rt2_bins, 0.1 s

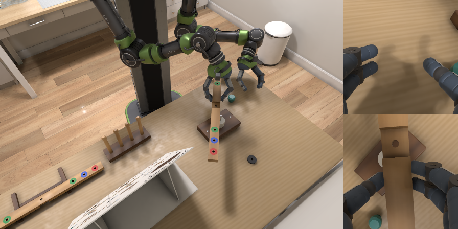R 503 136 165, 35 -18 -92, -47 -88 0, 25, tips 0 -25 144, 12 18 146, -12 17 146. L 425 376 61, 82 -9 -57, -10 -99 0, 55, tips 0 37 145, 12 -36 146, -12 -36 146. Base. Camera 1039 -211 874, -58 17 -80, 33 94 -4

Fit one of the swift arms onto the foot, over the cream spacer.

0 127 129 121 128 128 126 233 128 128 128 128 128 128 128 128 128 128 128 128 128 128 128 143 128 128 128 128 128 128 128 128 128 128 128 128
